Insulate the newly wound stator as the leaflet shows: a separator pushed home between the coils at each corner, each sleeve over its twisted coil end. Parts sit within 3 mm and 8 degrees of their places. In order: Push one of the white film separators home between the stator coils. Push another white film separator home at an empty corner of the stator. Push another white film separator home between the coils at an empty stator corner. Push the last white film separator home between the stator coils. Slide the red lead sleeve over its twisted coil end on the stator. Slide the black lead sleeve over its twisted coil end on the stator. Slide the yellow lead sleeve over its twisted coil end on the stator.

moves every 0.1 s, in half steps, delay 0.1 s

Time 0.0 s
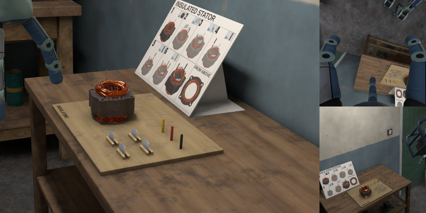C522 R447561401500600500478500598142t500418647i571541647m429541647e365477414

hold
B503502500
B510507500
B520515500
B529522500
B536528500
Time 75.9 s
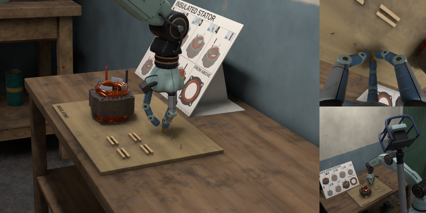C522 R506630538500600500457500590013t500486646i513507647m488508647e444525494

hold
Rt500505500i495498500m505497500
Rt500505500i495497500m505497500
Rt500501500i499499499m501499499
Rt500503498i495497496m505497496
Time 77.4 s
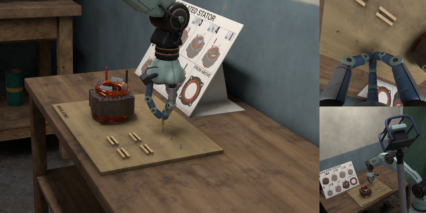C522 R506622538500600500457500590002t500492646i508504646m492504647e442521493

R500456500
R500468500
R500486500
hold
hold
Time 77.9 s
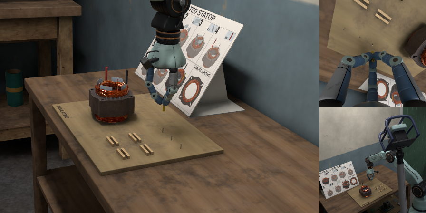C522 R506615538500600500457500590002t500492646i508504646m492504647e441518492

R493486503500510500500
R486472508500522500500
R478460510500530500500
R473454511498534500500
R471448511500534500500
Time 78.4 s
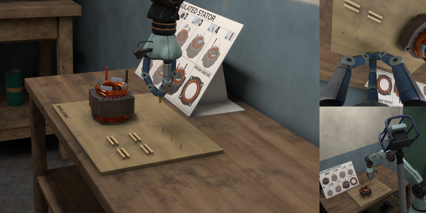C522 R501607540500600500476500597002t500492646i508504646m492504647e437513492

R471450513500534500500
R465454514500536500500
R460460517500534502500
R456470518500534502500
R451478521500534500500
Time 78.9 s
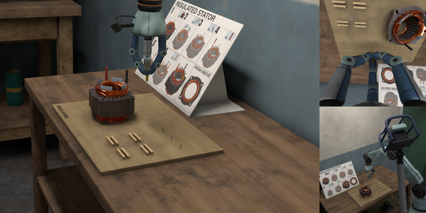C522 R491595544500600500509500600002t500492646i508504646m492504647e430505491

R447488522500534500500
R445494522500536500500
R447504522500534502500
R452510519500534502500
R467518514500528500500
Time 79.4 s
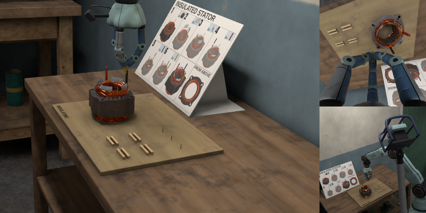C522 R477595550500600500540500592002t500492646i508504646m492504647e423500492

R482520507500522500500
R493512503502512502500
hold
R500500498500500500500
hold
